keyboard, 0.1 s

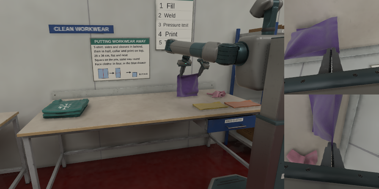R 593 248 1809, -11 83 55, -17 -56 81, 3. L 391 242 1755, -10 87 48, -98 1 -21, 4. Base. Camera 1285, 0 24 97, 100 2 0

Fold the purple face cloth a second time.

R> d2 f9 s9 i1 L> d2 f9 s9 k1
